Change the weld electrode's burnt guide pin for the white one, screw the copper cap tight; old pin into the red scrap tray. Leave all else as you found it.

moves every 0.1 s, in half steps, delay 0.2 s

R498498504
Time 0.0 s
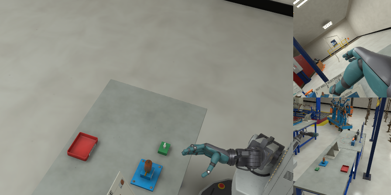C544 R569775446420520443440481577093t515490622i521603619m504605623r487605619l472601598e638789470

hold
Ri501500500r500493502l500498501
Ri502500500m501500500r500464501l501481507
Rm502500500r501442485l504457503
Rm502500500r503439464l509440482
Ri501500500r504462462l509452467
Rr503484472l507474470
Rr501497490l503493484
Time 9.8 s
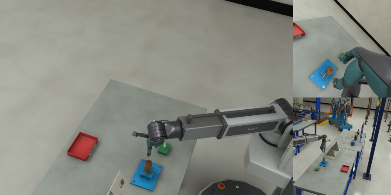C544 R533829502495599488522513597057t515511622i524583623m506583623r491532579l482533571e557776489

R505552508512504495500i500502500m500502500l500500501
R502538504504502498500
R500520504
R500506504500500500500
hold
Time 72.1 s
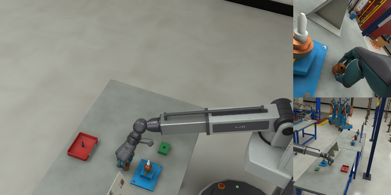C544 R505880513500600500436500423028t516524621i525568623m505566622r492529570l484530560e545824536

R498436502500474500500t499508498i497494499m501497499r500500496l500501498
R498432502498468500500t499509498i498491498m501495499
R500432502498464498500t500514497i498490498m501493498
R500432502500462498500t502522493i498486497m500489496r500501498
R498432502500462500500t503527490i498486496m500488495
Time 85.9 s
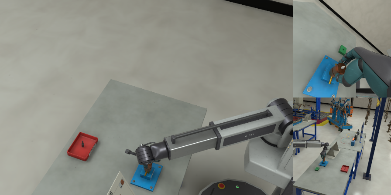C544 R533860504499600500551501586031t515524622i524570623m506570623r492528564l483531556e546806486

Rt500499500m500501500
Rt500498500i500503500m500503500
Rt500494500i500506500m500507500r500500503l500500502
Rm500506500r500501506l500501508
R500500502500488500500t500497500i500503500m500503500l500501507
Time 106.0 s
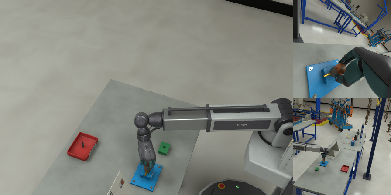C544 R533860504499600500539501408032t516523623i524570623m507570624r492532578l482532571e544807528

Rt504544475m499475488r500499496l502499496
Rt503542478i497477493m497476489r500499496l502500496
R500498504500506498500t504545475i496476492m496474488r500499496l501499496
R500498502498524498500t505543477i496477493m499475489r500499496l501499496
R500498502500548500500t505542477i496476492m501476489r500499496l501499496
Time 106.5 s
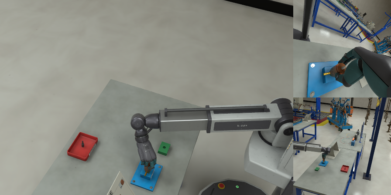C544 R533860504500600500549500413028t516525622i525568623m506569623r492530573l483531565e541807527

R500498502500578502500t505542478i495477493r500499496
R500500500500600502500t505540479m504479490r500499496l500500498
R500500502498608500500t504539480i496477493m504480491r500499496l500501498
R500498502498610500500t504538481r499500496
R500500502500612502500t504537482i497478494m502480492l500501499
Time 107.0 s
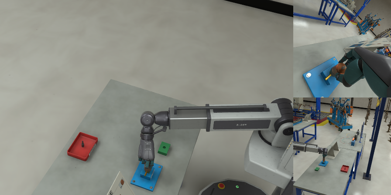C544 R533860504500600501495501400027t515525622i524569623m502567622r492529568l484530559e555807532

R500500502502610502500i497479494r500500497
R502498502500606502500t505536483i496480494m500480491
R500500502500600502500t506535484i496481494m499481491r500500498
R500500502502592502500t506533486i495482495m499481492
R500498500502582502500
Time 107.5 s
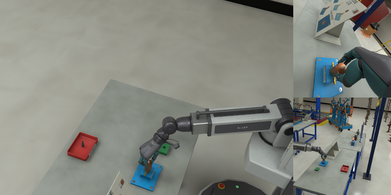C544 R533860504501600499412501452028t513525621i526568623m506569623r492528564l483531557e580806523

R500498500502568502500t506534484i495481494m500481492
R500498502502556500500
R498498502502552500500t507535484i496479494m500480492
R498498502502552500500t507538481i496477493m501478490
R500498502502550500500t507541479i496475492m501477489
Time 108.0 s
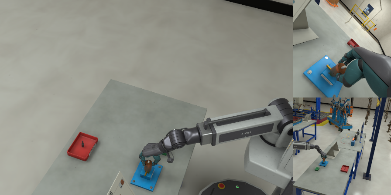C544 R533861504500600499402500521028t513526621i524569623m505569623r492528564l483531557e585806508

R498498502500550498500
R498498502500552498500t507540479
R500498502502552498500
R500498502502552498500t509539480i497477493m499478490
R500498502500552500500
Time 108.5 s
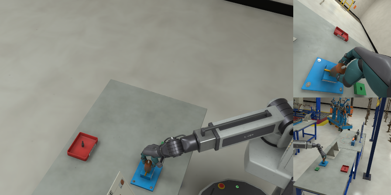C544 R533861504500600499423500564028t512525621i524568623m506569623r492528564l483531557e581806497

R500498502500552500500t511538481i496478493
R500498504500550498500t513537482
R502498504500538498500t514536483
R502498504500526498500
R502498504500520498500t516536484i495480494m500478491
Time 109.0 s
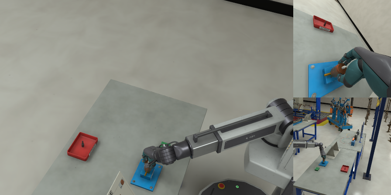C544 R533861504499600500460500592027t509526621i525567623m505569623r492528564l483531557e571807489

R500498502500496500500t518536483
R502498502500490500500t520536483
hold
hold
Rt519537482
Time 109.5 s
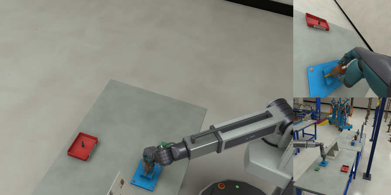C544 R532861504499600500466500594028t508526621i525567623m506570623r492528564l483531557e569807488

Rt516529489i496484496m500483494
Rt506510498i498495499m500494498r500500499
Rt499500500i500501500m499500500r500500499
R500496502t500499500m499501500r499500500
Rr499500500
R500496502t500500499i500499500m500501500r500500499
R500496502t500498499i500502499m500503499r500500499
Rt503493500i499506500m500506500r500500503l500500504
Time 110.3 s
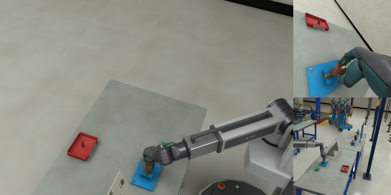C544 R533860504499600500467500594033t508523622i525570623m506572624r492528564l483531557e569806488

Rt505492501i499511500m500508500r500499505
Rt505491501i499512500m500509500r499501508l500501507
Rt504492501i499511500m500510500l500501509
Ri499506500m500506499r500501504
R498498502i499502500m500502500r500501503l500501504
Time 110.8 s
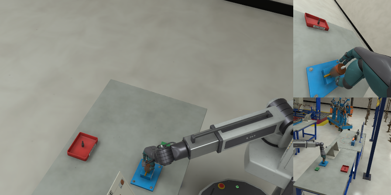C544 R533860503499600500467500594050t512515622i525580623m506580623r492528570l482531561e569806488

R500484504t501499500i500499500r500501503l500501502
R500466504l500501502
R502444504498500504500r500501502
R504428504497500512500l500500502
R506426503496500520500r500501501
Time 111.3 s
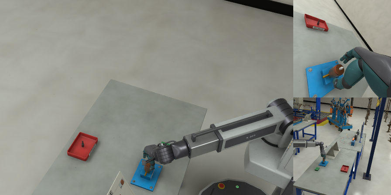C544 R533856504499600500467500594060t515510622i524585623m506585623r492530577l482532568e569803488

R504432504494500529500
R504440504495500533500l500500501
R504446504495500533500
R502454504494500529500
R500460504496500524500
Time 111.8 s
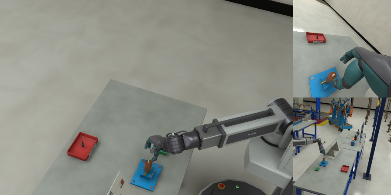C544 R533837504479598496468497595060t515510622i524585623m506585623r492531578l482532570e580790490

R500470502498500518500
R502478504497500514500
R500488504
hold
hold
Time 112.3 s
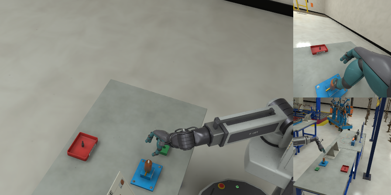C544 R533828504460591493468493595060t515510622i524585623m506585623r491531578l482532570e589786492

hold
hold
hold
hold
hold
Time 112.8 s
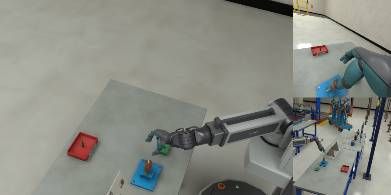C544 R533827504459591493469493595060t515510622i524585623m506585623r491531578l482532570e589786492

hold
hold
hold
